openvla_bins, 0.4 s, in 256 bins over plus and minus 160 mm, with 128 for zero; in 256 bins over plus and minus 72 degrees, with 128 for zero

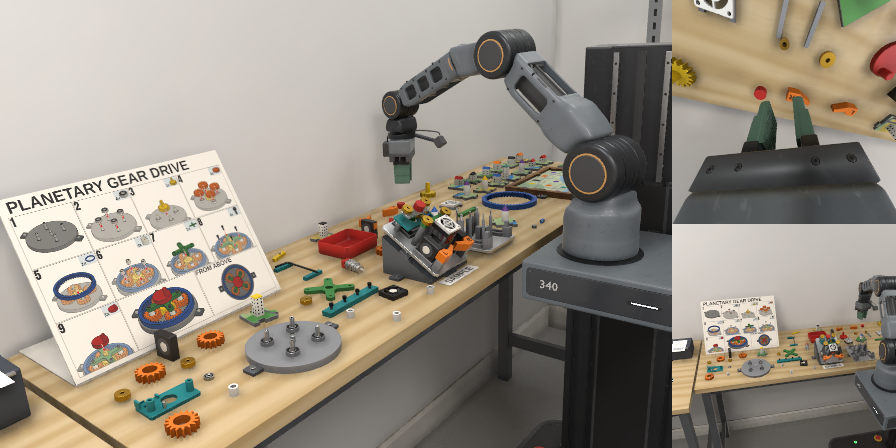R 174 -121 1663, 7 95 29, -24 30 -92, 24. Base. Camera 482, -7 -95 -29

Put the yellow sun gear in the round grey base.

171 106 185 128 132 128 64 128 128 128
